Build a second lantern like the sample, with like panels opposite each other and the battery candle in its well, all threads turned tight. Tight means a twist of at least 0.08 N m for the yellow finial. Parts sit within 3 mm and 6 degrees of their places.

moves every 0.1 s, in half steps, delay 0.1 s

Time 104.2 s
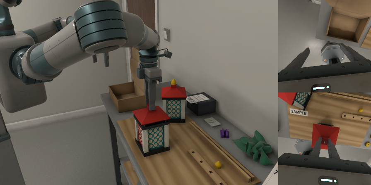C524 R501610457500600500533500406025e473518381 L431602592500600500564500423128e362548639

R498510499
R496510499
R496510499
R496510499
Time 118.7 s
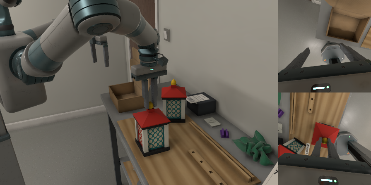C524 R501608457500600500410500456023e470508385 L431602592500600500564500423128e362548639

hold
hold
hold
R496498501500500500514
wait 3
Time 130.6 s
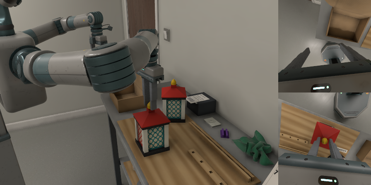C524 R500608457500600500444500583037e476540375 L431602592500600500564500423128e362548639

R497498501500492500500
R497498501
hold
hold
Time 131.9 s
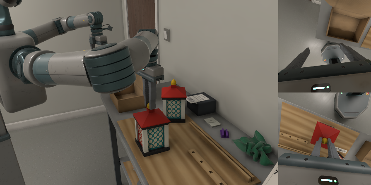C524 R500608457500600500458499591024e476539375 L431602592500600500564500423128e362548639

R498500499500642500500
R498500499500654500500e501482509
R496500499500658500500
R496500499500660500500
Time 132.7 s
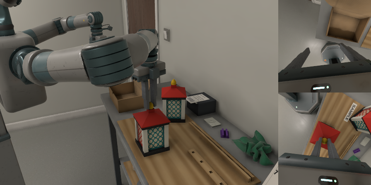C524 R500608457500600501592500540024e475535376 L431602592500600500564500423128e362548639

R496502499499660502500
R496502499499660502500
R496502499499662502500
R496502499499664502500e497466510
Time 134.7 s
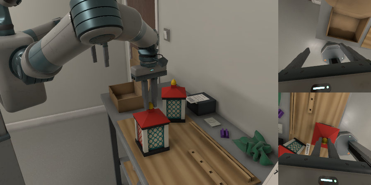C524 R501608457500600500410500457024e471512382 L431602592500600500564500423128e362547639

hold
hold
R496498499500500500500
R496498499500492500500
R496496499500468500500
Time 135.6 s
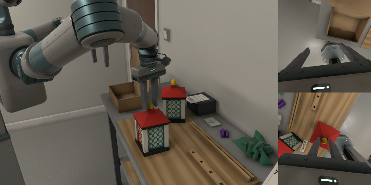C524 R500608457500600500430500429037e472516381 L431602592500600500564500423128e362547639

R496498499500354500500
R496498499500352500500
R496498499501352498500
R498498499501352498500
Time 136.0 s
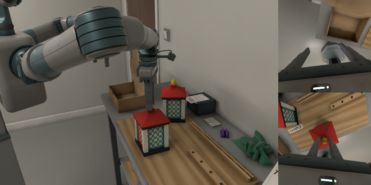C524 R500608457500600500497500400037e473523378 L431602592500600500564500423128e362547639

R497498501502350501500
R497498501500350500500
R496498499500354500500
R496498499500370500500
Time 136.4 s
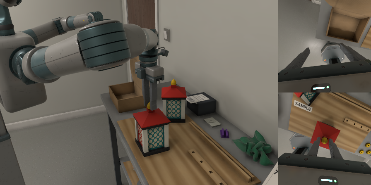C524 R501608457500600500568500427037e474529377 L431602592500600500564500423128e362548639

R496498499500392500500
R496498499500430500500
R498498499500462500500
hold
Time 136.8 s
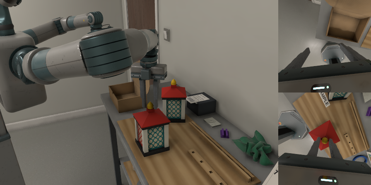C524 R500609457500600500596500473037e475531376 L431602592500600500564500423128e362548639

hold
hold
hold
R496496499500500500477
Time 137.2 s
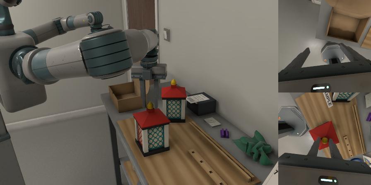C524 R501609457500600500597500476037e475531376 L431602592500600500564500423128e362548639

hold
hold
hold
R496498501500508500500
R496500501500534500500e502500501
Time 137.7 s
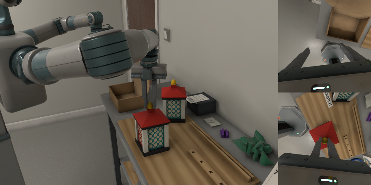C524 R501608457499600500597501476024e475531376 L431602592500600500564500423128e362548639

R496500501500564500500
R496500499500600500500
R498500499500624500500
R498500499500640500500
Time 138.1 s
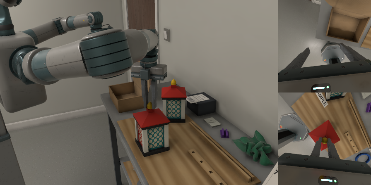C524 R500609457500600500584501446024e474530377 L431602592500600500564500423128e362548639

R498500499500646500500
R496500499498650499500
R496500499498650499500
R496500499498652499500
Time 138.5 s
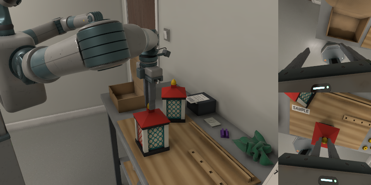C524 R500609457500600500524500403024e473524378 L431602592500600500564500423128e362548639

R496500499500652500500e495458517
R496500499500652500500
R496500499500646500500
R497500497499632502500
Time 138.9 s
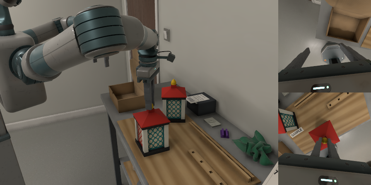C524 R500609457500600501448501415024e472518380 L431602592500600500564500423128e362547639

R498500499500608500500
R498500499499572502500
hold
hold
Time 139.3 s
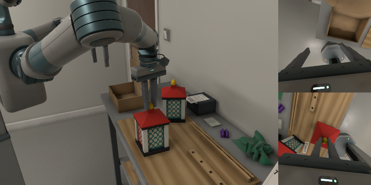C524 R500609457500600501411500454024e471513382 L431602592500600500564500423128e362548639

hold
hold
hold
R496500499500500500513
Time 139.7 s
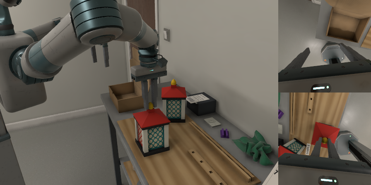C524 R501609457500600501409500458024e471513382 L431602592500600500564500423128e362548639

hold
hold
hold
R496496499498490499500
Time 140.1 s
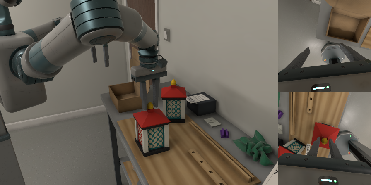C524 R500609457500600501409500458037e471513382 L431602592500600500564500423128e362548639

R496496499498466499500
R496494499500434500500
R498496499500398500500
R498496499500372500500
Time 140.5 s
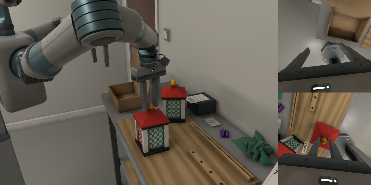C524 R500609457500600500423500436037e471515381 L431602592500600500564500423128e362548639

R498498499500356500500
R496498501500348500500
R496498501500346500500
R496496501500344500500
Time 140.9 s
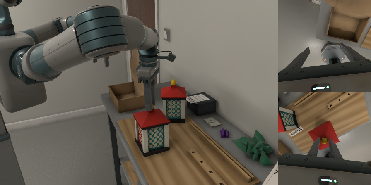C524 R500609457500600500489500401037e473522379 L431602592500600500564500423128e362548639

R496496499500344500500
R498496499502344501500
R498498499502344501500
R498498499502350501500
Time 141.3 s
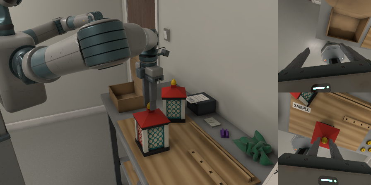C524 R500608457500600500564500424037e474528377 L431602592500600500564500423128e362548639

R496498499501366498500e508532496
R496498499501390498500
R496498501500428500500
R496498499500460500500
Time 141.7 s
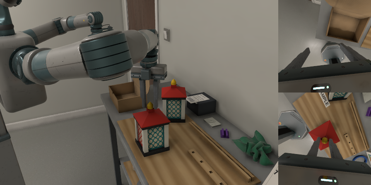C524 R500609457500600500597500476037e475533376 L431602592500600500564500423128e362548639

hold
hold
hold
hold
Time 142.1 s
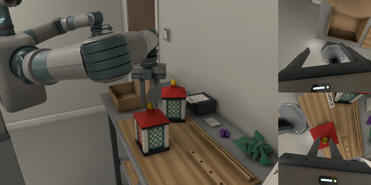C524 R500609457500600500599500483037e475533376 L431602592500600500564500423128e362548639

R497498501500500500477
hold
hold
hold
R496498499500510500500
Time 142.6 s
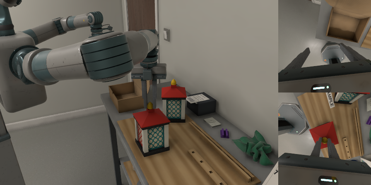C524 R500609457500600500599500483024e475533376 L431602592500600500564500423128e362548639

R496500499500534500500
R496504499500566500500
R496504499500602500500
R496504499500630500500
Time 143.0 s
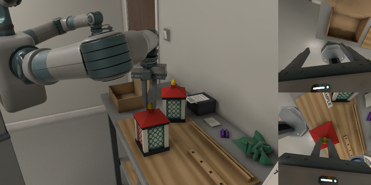C524 R500609457500600500594500465024e475532376 L431602592500600500564500423128e362548639

R496504499500648500500e497470510
R498504499498656499500
R498504499498660499500
R498504499500660500500e496462513
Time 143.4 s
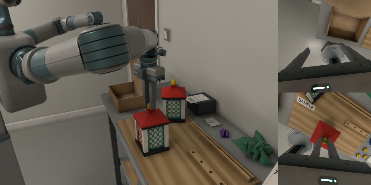C524 R500609457500600500545500411024e474526378 L431602592500600500564500423128e362548639

R499504497500662500500
R497504497500656500500
R497504497499640502500
R497504497499618502500
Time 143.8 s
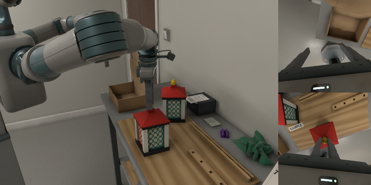C524 R500609457500600500465501406024e472520379 L431602592500600500564500423128e362548639

R497504497499596502500
R497504497500576500500
R497504497500560500500
R497504497499548502500
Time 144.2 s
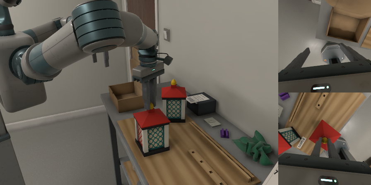C524 R500609457500600501424501435024e471516381 L431602592500600500564500423128e362548639

R496504499499534502500
R496504499499524502500
R496504499499516502500
R498498499500500500500
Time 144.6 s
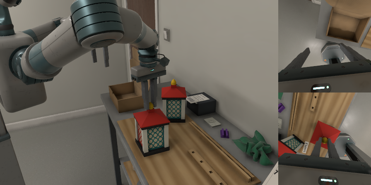C524 R500609457500600501414500449024e471514381 L431602592500600500564500423128e362548639

hold
hold
hold
hold
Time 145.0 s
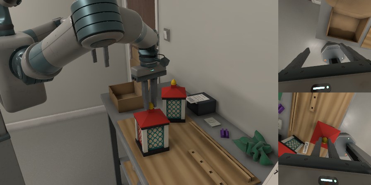C524 R501609457500600501414500448024e471514381 L431602592500600500564500423128e362548639

R496498499501498498526
hold
hold
hold
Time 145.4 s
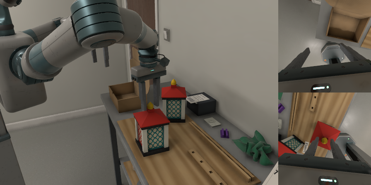C524 R500609457500600501415501448050e471515381 L431602592500600500564500423128e362548639

R497496501
R497482501
R498462499
R513438485
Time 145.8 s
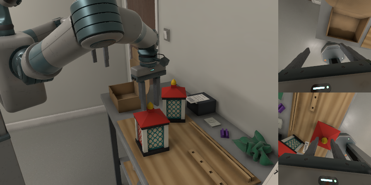C524 R501607457500600501415501448050e470514381 L431602592500600500564500423128e362548639

R532418470
R555416452
R571424440
R572440436497500501500
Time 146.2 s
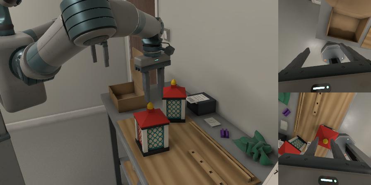C524 R507596452500600501415501447050e466512378 L431602592500600500564500423128e362548639

R568456442
R552474455
R535492467
R519502481
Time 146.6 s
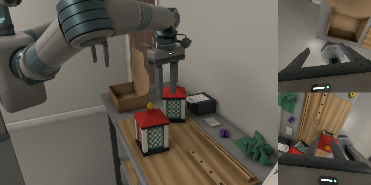C524 R517591444500600501415500447050e465513377 L431602592500600500564500423128e362548639

hold
hold
R499498497
hold
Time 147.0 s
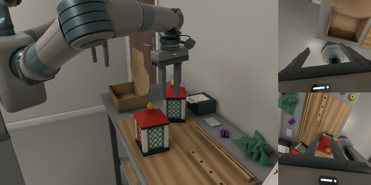C524 R518591443500600500415500447050e466513377 L431602592500600500564500423128e362548639

hold
hold
hold
R497498501
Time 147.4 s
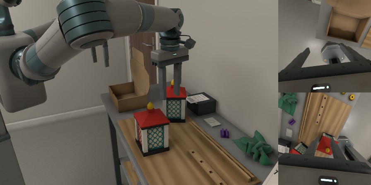C524 R519591443500600500415500447050e466513377 L431602592500600500564500423128e362548639

hold
hold
hold
hold
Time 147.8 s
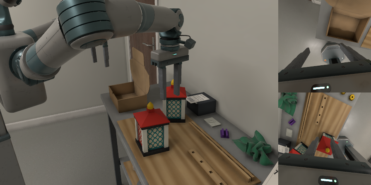C524 R519591443500600500415500447050e466513377 L431602592500600500564500423128e362548639

done
